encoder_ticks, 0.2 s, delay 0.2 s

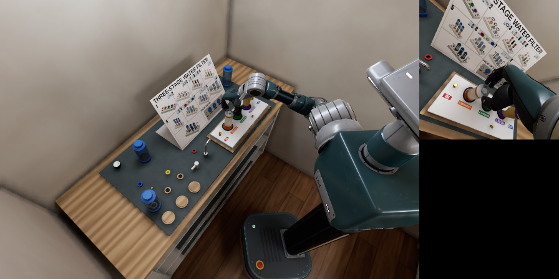R joints -34 38 50 129 36 -87 32, 299 -486 177, -4 1 -100, 76 -65 -3, 30, tips 15 26 124, 24 71 125, 7 69 125, -10 41 64, -22 40 58. Torso joints 767. Base. Camera 429 215 954, -2 -57 -82, -100 5 0
1665,2484,2612,3521,2462,1054,2408,30,15,26,124,24,71,125,7,69,125,-10,41,64,-22,40,58,767,0,0,2048

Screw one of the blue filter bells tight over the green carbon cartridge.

1665,2486,2615,3522,2466,1050,2408,37,15,17,126,24,79,127,7,73,126,-10,40,70,-21,39,60,767,0,0,2048
